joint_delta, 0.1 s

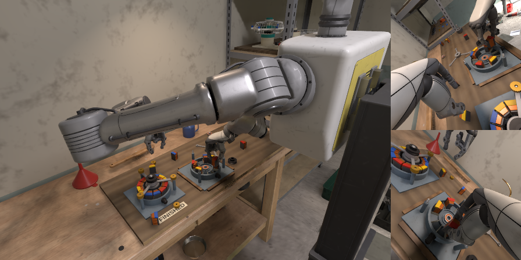R joints 64 25 -109 127 11 -90 116, 411 43 113, 1 0 -100, 97 26 1, 10, tips 16 33 133, 16 70 135, 7 48 68, -11 46 60. L joints 52 63 -64 106 99 -50 -43, 583 223 171, 0 0 -100, -9 100 0, 22, tips 14 -24 134, 16 -77 135, 7 -47 80, -11 -44 71. Torso joints 934. Base. Camera -173 654 709, 67 -58 -47, -67 -74 -4

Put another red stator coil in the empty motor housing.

R485497491477483518496490t499512496i502488497m500500500r500500500 Lt500500500i500500500m500500500r500500499 B500500500
